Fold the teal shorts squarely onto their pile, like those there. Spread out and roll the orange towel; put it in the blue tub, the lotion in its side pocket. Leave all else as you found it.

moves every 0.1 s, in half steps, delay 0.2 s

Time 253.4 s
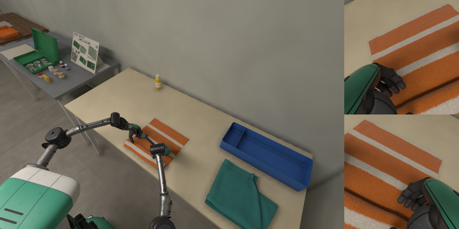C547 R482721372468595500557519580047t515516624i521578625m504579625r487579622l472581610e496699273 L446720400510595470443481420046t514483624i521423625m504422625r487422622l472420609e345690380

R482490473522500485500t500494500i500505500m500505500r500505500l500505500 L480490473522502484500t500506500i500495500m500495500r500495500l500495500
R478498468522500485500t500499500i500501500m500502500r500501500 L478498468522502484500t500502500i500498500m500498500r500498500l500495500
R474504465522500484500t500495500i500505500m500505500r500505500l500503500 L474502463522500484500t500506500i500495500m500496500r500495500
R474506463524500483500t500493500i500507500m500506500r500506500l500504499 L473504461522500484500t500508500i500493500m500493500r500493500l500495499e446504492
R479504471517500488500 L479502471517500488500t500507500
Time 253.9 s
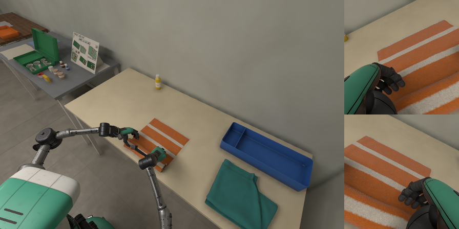C547 R477720366483597519559494581056t515511624i521582625m504583625r488583622l472587610e500702260 L441719393524596490442506419056t515488624i521418625m504417625r487417622l472413609e331692380

R488500485 L490502484
hold
L501502502
hold
hold
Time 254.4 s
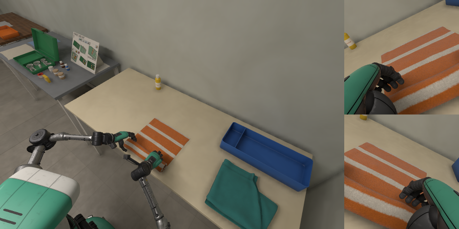C547 R475720363488596527558485580068t515505624i521589625m504588625r488589622l472591609e501703255 L439719390530595497443515419069t515495624i521412625m504411625r487411622l472409608e326692379

hold
L500498500
hold
R499498498502500499500
hold
hold
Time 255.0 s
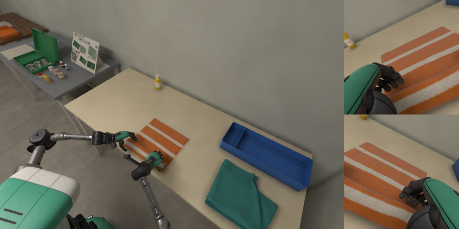C547 R475720363488596527558485580068t515505624i521589625m504588625r488589622l472591609e501703255 L439719390529596497443515419069t515495624i521412625m504411625r487411622l472409608e326692379

R495514493507500495500t500498500i500502500m500502500r500503500l500502500 L493514492507500495500t500503500i500497500m500498500r500497500l500498499
R491528488512500491500r500502500 L488528483514500491500t500502500i500498500r500498500
R488536483516498490500t500496500i500504500m500505500r500504500l500503499 L483536476517502488500t500504500i500496500m500496500r500496500l500496499
R488532483516498490500l500503499e502514465 L485532478517502488500
R491530488512500491500 L491530486514500491500
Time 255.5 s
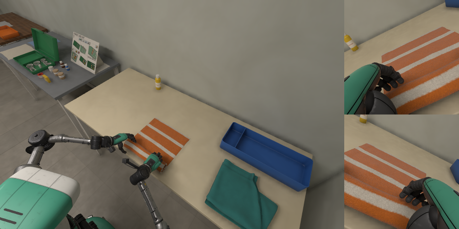C547 R473725361492594534557476579073t515503624i521591625m504591625r488591622l472592608e501706250 L437723387534594504443524421074t515497624i521409625m504409625r487408622l472406607e322695378

R496524495508500493500 L496524495508500493500
R500520500507500495500 L500520500505500496500
R500518500507500495500i500499500m500499500 L499518498507500495500m500501500r500501500l500501500
R495518493512500491500 L495516491512500491500i500501500
R493514488517500488500t500501500m500497500r500498500l500499500 L491514488517500488500t500499500m501500500r500502500l500502501
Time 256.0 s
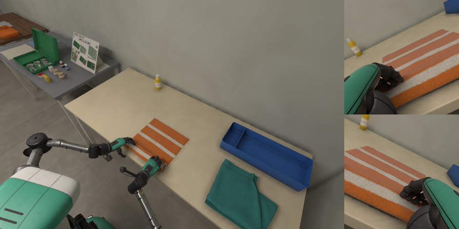C547 R472730360498591542555466577077t515501624i521593625m504594625r488594622l472594607e501709246 L436729386540591512445535424078t515499624i521407625m504407625r487406622l472405607e319699376

R493514486519500487500i500499500 L491514486519500487500t500494500i500503500m500501500r500506500l500504502
R491512486520500486500t501503500m500499500l500498501 L491512486520500484500t500498500i500502500m500502500r500502500l500501501e482514492
R489512487520500486500t500501501i500499500m500498501r500498500l500499500 L490510484520500484500t500496500i500502500r500505500l500504501
R488510485522500485500t500502500i500497500m500497500l501498501 L490510484520500484500t500499500m500503500r500501500l501500500
R491510486524500483500t500506500i500498500m500498500r500494500l501495501 L491512486522500484500t500497500i500502500m500501500r500504500l500502500
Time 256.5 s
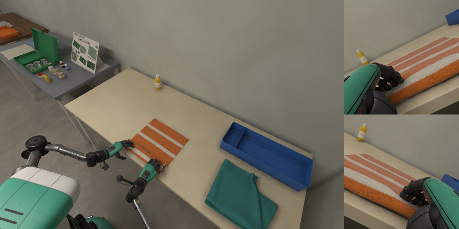C547 R471733357509582556549447569074t515503624i521592625m504592625r488592622l472593608e500714240 L434732383551582527451554431072t515496624i521410625m504408625r487410621l473410609e314703374

R491510488524500483500t500502500i500498500m500498500r500498500l500499500e491518480 L491512488524500483500t500499500m500502500r500501500l499498499
R492510490524502483500t500503500i500497500m500498500r500494500l500497500e492518484 L492512490525500482500t500497500i500502500m500501500r500504500l499502500
R491510488525500482500t500507500i500494500m500497500r500494500l500497500 L492510490525500482500t500492500i500504500m500503500r500504500l500503500
R491512488525500482500t500501500i500499500m500499500r500497500l500499500 L494512489525500482500t500499500i500502500m500504500r500501500l500500501
R494510489525500482500t500505500i500497500m500498500r500496500l500497500 L493510488525500482500t500496500i500503500m500502500r500504500l500503500
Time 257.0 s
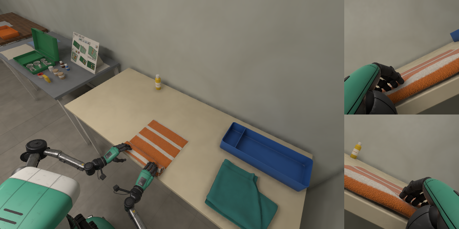C547 R469735354520566572539427556064t515508624i521587625m504589625r488586622l473587609e497719234 L432734381562565543460574445065t515491624i521413625m504410625r487413621l472413609e312709371

R494508489525500482500t500499500m500498500r500499500l500501500 L493510488525500480500t500502500m500502500r500501500l500501500
R491508488525500482500t500502500i500498500m500499500r500496500l500498500 L492508490525500480500t500498500i500501500m500501500r500504500l500503500
R491508488525500482500t500507500i500496500m500498500r500496500l500498500 L492508490525500482500t500494500i500503500m500502500r500504500l500502500e507518495
R492506490525500482500t500503500i500495500m500495500l500497500 L492506490524500483500t500497500i500505500m500505500r500505500l500503500e508516499
R494502496517500488500 L495502493515500488500m500505500
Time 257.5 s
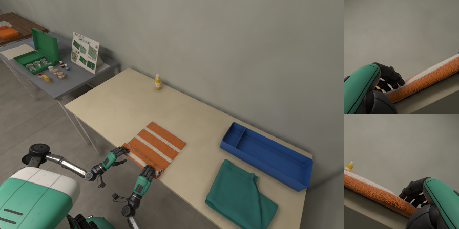C547 R467736352529544585526411538058t515513624i521584625m504587625r488583622l473584609e494725231 L431735378571543555474589464058t515488624i521415625m504413625r487416622l472416609e312715369

R497498499t500501500i500495500m500495500r500496500l500497500 L499498498507500495500t500498500i500505500m500505500r500504500l500503500
R501492502504500499500m500495500 L501494502m500505500
R503494501t500504500i500495500m500495500r500495500l500495500 L501494502502500499500t500496500i500505500m500505500r500505500l500505500
R503494501i500496500m500495500 L501494502501500497500t500497500m500505500
R503494501502500499500i500498500m500499500r499495500l500495500 L501494502t500497500i500502500m500501500r500506500l500505500
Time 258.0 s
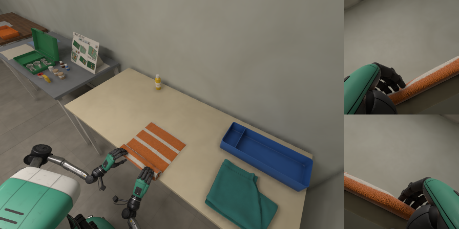C547 R466735351531535588521407530047t515516624i521578625m504579625r488578622l473580609e493727231 L430734378573535558478593471047t515484624i521422625m504421626r487422622l472420609e313717369

R500494500t500507499i500496499m500498499r499495500l500496500 L501494502502500499500t500493499i500504499m500502499r500505500l500504500
R500494500501502497500t500503500i500495500m500495500r500495500l500496500 L501494502502500499500t500497500i500505500m500505500r500504500l500504500
R501494502t500504500 L501494502t500496500r500503500
R501494502502500499500t500503500i500496500m500496500r500495500l500496500 L501494502t500497500i500504500m500505500r500505500l500504500
R501492502i500495500m500495500 L501492502t500496500i500504500m500505500
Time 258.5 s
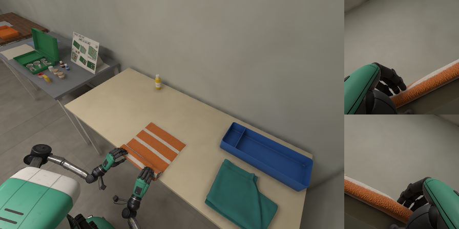C547 R467734352532534588520406529036t515522624i521572625m504573625r488572622l473573609e493727232 L431733378574533559480594472036t515478624i521428625m504427626r487428622l472427609e313717370

R501490502t500503500i500495500m500495500r500494500l500495500e505490502 L501492502t500499500i500501500m500501500r500505500l500504500
R501490502498500501500t500503500i500496500m500495500 L501490502t500495499i500503499m500502499r500504500l500504500
R503492501t500503500i500495500m500495500r500495499l500495500 L501490502t500497500i500504500m500505500r500505500l500504500
R503492501t500503500m500495500 L501492502498500501500t500497500l500504500
R501490502498500501500t500504500i500495500m500495500r500495500l500495500 L503490501t500498500i500503500m500504500r500505500l500505500
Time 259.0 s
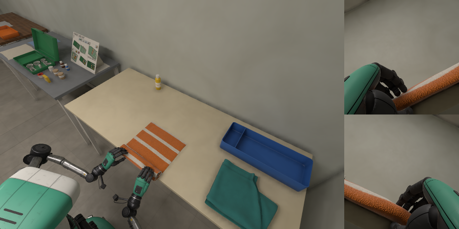C547 R467732352532534588520406529024t515526624i521565625m504566625r487565622l473567609e494725232 L431731379574533558480594472025t515472624i521433625m504432625r487434622l472433609e313716370

R501490502497500503500t500504500i500496500m500495500 L503490501498500501500t500497500i500504500m500505500
R500492500497500503500t500504500i500494500m500495500r500495500l500495500 L500492500497500503500t500494500i500504500m500505500r500506500l500505500
R500494500497500503500t500505500m500495500l500497500 L500492500497500503500t499496500i500504500m500505500
R500494500496500501500t500506500i500494500m500494500r500495500l500495500 L500492500497500503500t499495500i500505500m500506500r500506499l500505500
R500492500496500501500t500507499i500493499m500493499r500494500l500495500 L500492500497500503500t499494500i500506500m500506500r500507499l500505500
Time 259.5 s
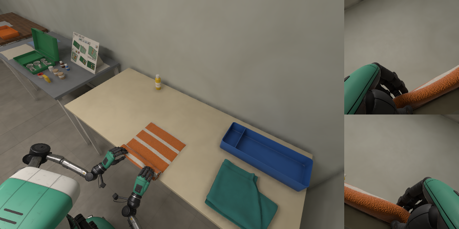C547 R467730353531537588522408531015t515529625i521559626m504560626r487559622l472560609e494724232 L431729379573536558478593470017t516470625i521438626m504438626r487441622l472440609e312714370

R500492500497500503500t500506499i500492499m500493499r500494500l500495500 L500494500494500502500t500493499i500506499m500507499r500507499l500506500
Rt500503499i500491499m500492499r500493499l500495500 L500496500496500501500t500497499i500507499m500507499r501506500l500506500
R500498500498500501500i499497499m500492499r500493499l500495500 Li500507500m500507499r501506500l500506500
Rm500492499l500495500 Lm500507499r500505500
Rt501513498i499494498m500497498 Li500507499m500507499
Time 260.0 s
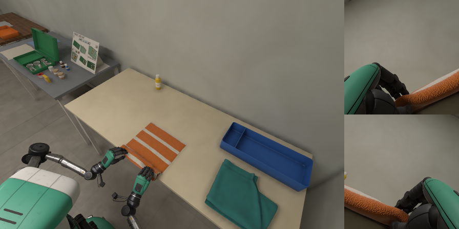C547 R467729353530540587524409533012t514526626i522554627m504553627r487551622l472552609e495723232 L432728379573539557476591467012t516472625i522444626m504446626r488449622l472449610e312714370

Rt501517496i500491497m501497497 Lt500493499i499504499m500502499
Rt502520495i499489497m501496497 Lt500487497i499506498m500503498
R502500499t502519495m501494497 Lt500482495i499507497m500504497
L501502502t501481495i499509497
R502502499t502519495i500489496 Lm501505498
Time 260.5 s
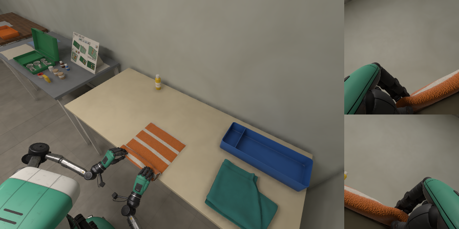C547 R467729353530540587523409534010t514528625i521554627m504553627r487549622l472549609e495723232 L431728379573539557476592468008t516471625i521448626m503448626r487452622l472451609e312714370

hold
Lt501482495
Lm500506498
hold
R503492503492500507500 L502494506489498506500t501481495
R505484507480502516500 L506484511478498515500i500509497m501505497
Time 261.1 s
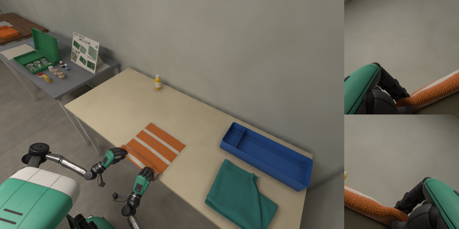C547 R468729353530540587523409534009t515528626i523553626m504553627r487549622l472549609e495723232 L432728379573539557476592468007t516471625i521449626m504449626r487452622l472451609e312714370

R507480508473502520500 L507480512471500521500
R505486509471500521500 L506484511471500521500
R505488509473500520500 L507486508473500518500
R508488510473500518500m500494497e515470518 L508486510473500518500m500506498
R508486510473500518500 L506486511473500520500t500480495e509466512
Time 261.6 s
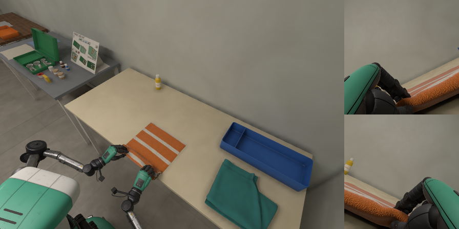C547 R469727355523561576538423551009t515528626i523552626m504552627r487549622l472549609e497719234 L433726382564561546463577448007t516471626i522450626m504449626r487452622l472451609e311708372

R508488510473500518500 L506488511473500520500
R508490510473500520500 L506488511475500520500t501479495i498508497
R508490510473500520500 L509490512473500520500m501506497
R509490512471500521500 L509490512471500521500t501479494i499509496
R509492512470500522500i498491497 L509492514470500522500
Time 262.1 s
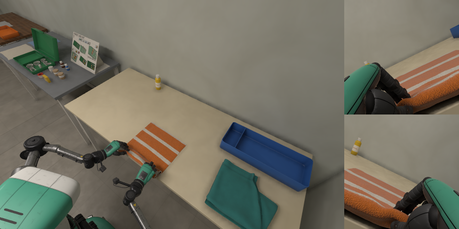C547 R471725357510580559549444567009t514528626i523552626m504552626r487549622l472549609e500712240 L435724384552580529452556432006t515471626i521450626m504450626r487453622l472451609e314701374

R509494512468500522500 L509494514470500522500t501479494
R510496511468500522500t502520495e505474537 L509496514468500522500i498509497
R511494513468500522500e502474540 L510494516468500524500e534474511
R509496514468500522500m500494498e499478543 L510496516468500524500e536476510
R509496514468500522500i498491497 L510496516470498522500e539480509
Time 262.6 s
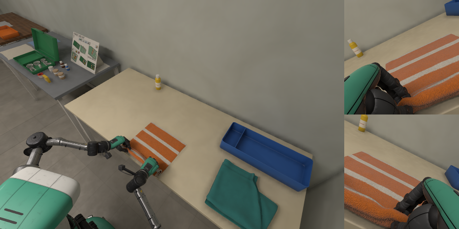C547 R472724359493594534557475578009t514527626i522551626m504552626r487549622l472549609e501706250 L436723386535594504444524421006t516471626i522450626m504450626r487453622l472451609e322695377

R511498513468500524500t502521495 L509498514470498522500
R512496515468500524500t502522494 L510498516468500524500
R512500515468500522500 L510502516468500524500
R512504515468500522500m501494497 L510504516470500522500
R511504513470500522500 L510504516470500522500
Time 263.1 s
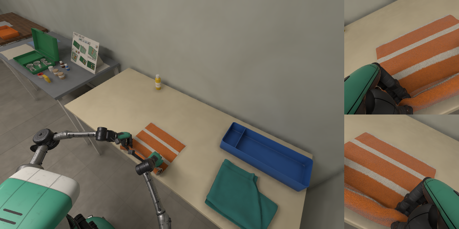C547 R474724362473596507558511581009t513527626i521551626m503551626r487549622l472549609e499702262 L438723389515596477442489419006t515471626i522450625m504450626r487453622l472451609e333692380

R509504514470500522500 L510504516470500524500
R510504516470500522500i500491497 L510504516470500524500
R509506514471500521500 L509506514471500521500
R510506511475500518500 L509506514475500518500
R510506511478500515500 L509508512478500516500
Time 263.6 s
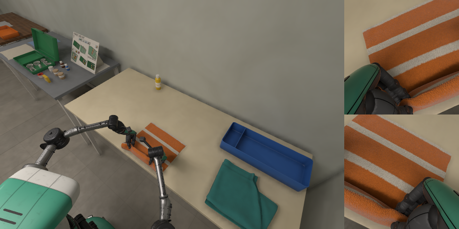C547 R476725365454587482553543573008t514527626i522550626m504550626r487548622l472549609e494700275 L440724392497587451448457427005t515471626i522451625m504451626r487453622l472451609e348691380

R509506512478500515500t503523494 L509508512480500516500
R509508512478500515500 L507510512478500516500
R509510512478500516500 L507508512478498516500
R508508510483500512500i498491497 L509508512483498512500
R507508508488500509500 L508508510490500508500
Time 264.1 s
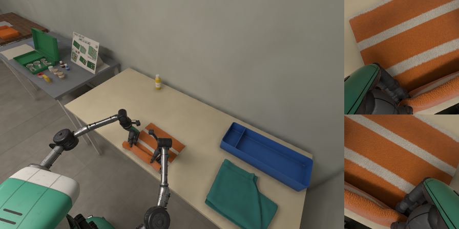C547 R478727368443574465545564562008t514527626i522550626m504550626r487548622l472549609e487696287 L442726394485574434455436438005t515471626i521451625m504451626r487453622l472451609e362690377

R507506508493500505500 L505508509496500506500
R507506508494500502500 L505508509495500504500
R505504507t502521494i499493497m500496498r500501500l500502500 L505506509499500503500t501481495i499506498m500504498r500499500l500499500
R505502507503500497500t502518497i500497499m500500499r500503500l500504500 L505502507504500499500t500484497i499502499m500501499r500497500l500497500
R506498504507500495500t502509498i500507500m500508500r500511500l499509500 L502496506507500495500t500492498i500493500m500492499r500493499l500493500
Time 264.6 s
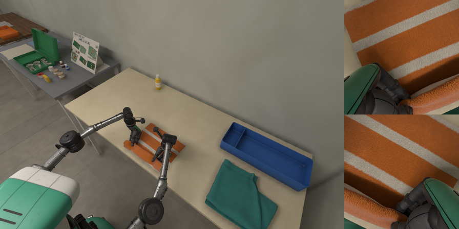C547 R480729370439569460542570557008t513527626i521551626m504550626r487548622l472549609e481694293 L444727397482569430459430442005t515471626i521451625m504451626r487453622l472450609e370689374

R506496504507500495500t501510498m501505499r500506500l500506500 L502496506507500495500i500492501m500494500r500493500
R504496505507500495500t501507498i499506498m501506499r501509500l500507500 L504496505507500495500t500492497i500493499m500493499r500492500l500494500
R502496506507500495500t501506498i499503498r501503500 L504496505507500495500t500494498i500495498r500496500
R504496505507500495500t501503498i499504498m500506499r500506500l500507500 L504496505508500493500t500498498i499494498m500494499r500494500l500493500e486494507
R504496505509500495500r500502500l500503500 L504496505508500493500i499495498r500496500l500496500
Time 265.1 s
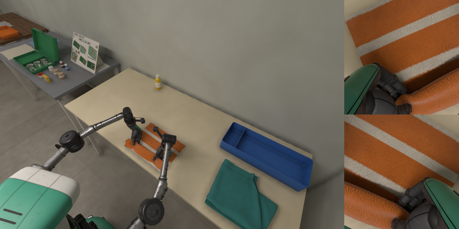C547 R481728371442573464544565561013t515533625i521562625m504560625r488560622l472559609e483694292 L445727398484573434456435438010t515466625i521440625m504441625r487443622l472442609e368689375

R505496507512500491500t500496499i500505499m500508500r500506500l500507500 L505496507510500492500t499504499i499492499m500492499r500493500l500492500
R508496510515500488500t500496499m500505500r500503500l500504500 L509496512516500490500t499505499m500497500r500496500l500495500
R510496516519500487500t500490499i500508499m500506500r500508500l500509500e518500481 L511496513519500487500t499511499i500494501m500495500r500492500l500491500
R512494515520500486500t500493500i500503501m500501500r500504500l500505500 L509494514520500484500t500507501i501499502m500498501r500495500l500495500
R508490510519500487500t500491501i500505501m500505500r500508500l500508500 L508490510518500485500t500509501i501495501m500493500r500491500l500491500
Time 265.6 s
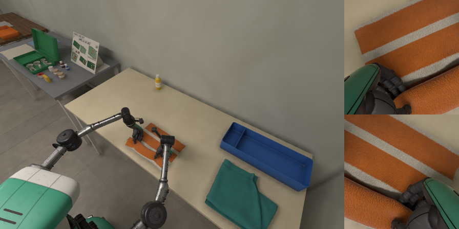C547 R483728374449582473549554568026t515528623i521569624m504569625r488566622l472568609e486695288 L447727401490582443451446431025t515471623i520430624m504433625r487434622l472432609e364689376

R504482505517500488500t500496501i500502501m500503500r500505500l500504500 L505482507517500488500t500503501i500499500m500497500r500496500l500496500
R501478502517500489500t500493501i500506501m500508501r500508500l500508500 L501478502516500490500t500507500i500494500m500493500r500492500l500493500
R500476500517500489500t500498500i500501500m500502500r500502500l500502500 L500476500515500488500t500502500i500499500m500499500r500499500l500499500
R495478493517500488500t500494500i500505500m500506500r500506500l500506500 L495478493519500487500t501506500i500494500m500494500r500494500l500494500e458492509
R490480484520502484500t500499500i501500500m500500499r500501500l501500500 L490480484520500484500t501501500i500499500m500499500r500499500l500499500
